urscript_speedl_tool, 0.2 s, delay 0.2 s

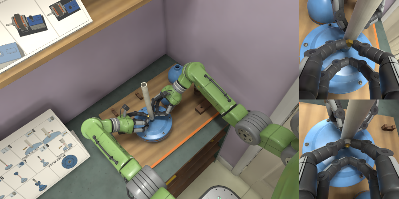R -72 821 498, -68 66 -31, -58 -23 78, 6, tips 19 -13 145, 18 9 145, -18 4 145, -18 -6 145. L -118 825 457, 75 55 38, 58 -26 -77, 6, tips 18 11 146, 18 -11 146, -18 -4 145, -18 5 144. Base. Camera 1786, -10 82 57, 99 12 0

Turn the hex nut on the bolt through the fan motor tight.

speedl(in_tool([0.001, -0.004, 0.000, 0.19, 0.01, 0.17]), a=5) # right
rq_move(255) # right
set_thumb([0.000, 0.000, 0.000]) # right
set_index([0.000, 0.000, 0.000]) # right
set_middle([0.000, 0.000, 0.000]) # right
set_ring([0.000, 0.000, 0.000]) # right
speedl(in_tool([0.000, 0.004, -0.004, 0.04, 0.01, 0.08]), a=5) # left
rq_move(255) # left
set_thumb([0.000, 0.000, 0.000]) # left
set_index([0.000, 0.000, 0.000]) # left
set_middle([0.000, 0.000, 0.000]) # left
set_ring([0.000, 0.000, 0.000]) # left
set_base([0.000, 0.000, 0.00])
